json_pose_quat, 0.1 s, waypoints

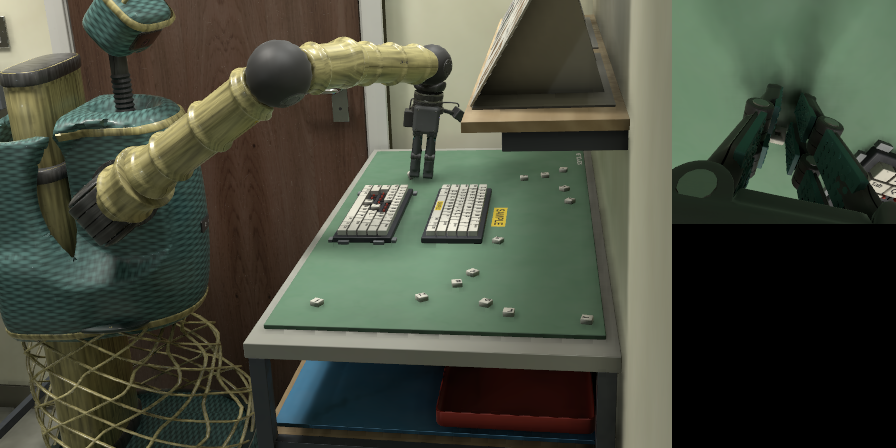R 701 37 34, -13 0 -99, 0 -100 -1, 15. Base. Camera 805 -1936 600, -14 93 -33, 99 13 -7
{"arm": {"position": [0.701, 0.037, 0.034], "rotation": [0.003, -0.998, -0.001, 0.065], "gripper": 0.015}, "base": [0.000, 0.000, 0.000]}

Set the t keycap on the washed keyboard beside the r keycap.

{"arm": {"position": [0.701, 0.037, 0.032], "rotation": [-0.001, -0.996, -0.001, 0.085], "gripper": 0.011}}
